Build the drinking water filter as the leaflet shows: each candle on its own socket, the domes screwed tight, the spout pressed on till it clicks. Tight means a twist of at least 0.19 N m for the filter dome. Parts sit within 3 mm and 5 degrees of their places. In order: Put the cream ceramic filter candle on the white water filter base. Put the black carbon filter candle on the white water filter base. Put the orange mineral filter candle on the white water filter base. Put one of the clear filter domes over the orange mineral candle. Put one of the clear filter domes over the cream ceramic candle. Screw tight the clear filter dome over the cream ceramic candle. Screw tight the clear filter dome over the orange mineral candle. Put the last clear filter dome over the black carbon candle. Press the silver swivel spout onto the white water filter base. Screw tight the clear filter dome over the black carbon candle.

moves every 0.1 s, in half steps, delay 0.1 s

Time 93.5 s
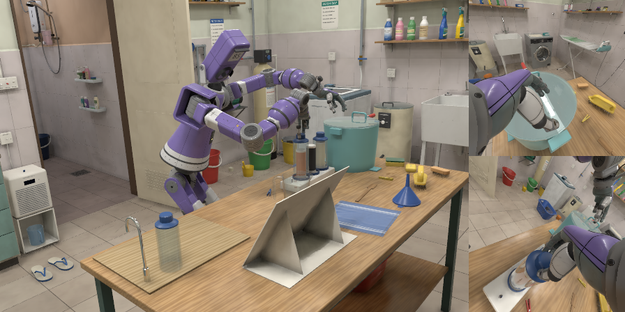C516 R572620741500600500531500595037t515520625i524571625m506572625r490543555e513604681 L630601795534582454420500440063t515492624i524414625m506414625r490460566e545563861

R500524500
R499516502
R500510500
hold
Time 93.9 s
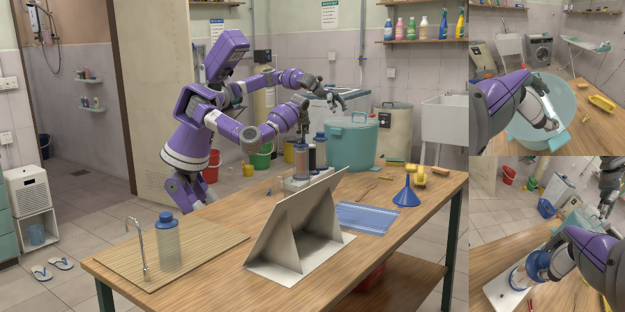C516 R572625741500600500531500595037t515520625i523571625m506572625r490543555e511607681 L630601795534582454420500440063t515492624i524414625m506414625r490460566e545563861

hold
R502502501500520500500
R504502501500544500500
R503502499500572500500
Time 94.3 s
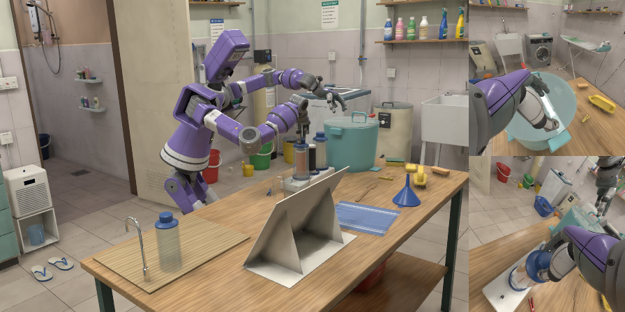C516 R572625741500600500540500591037t515520625i524571625m507572625r490543555e510608680 L630601795534582454420500440063t515492624i524414625m506414625r490460566e545563861

R503504499500592500500
R503504499500602500500
R503502499500602500500
R503502499500604500500
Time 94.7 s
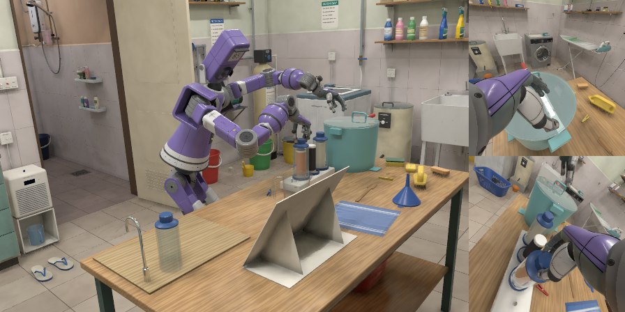C516 R572625741500600500583500556037t515520625i524571625m507572625r490543555e507610678 L629601795534582454420500440063t515492624i524414625m506414625r490460566e545563861

R501502498500604500500
R500502500500602500500e541496553
R500502500499602502500e550462547
R501502503497596501500t504518496i499491498e556410529
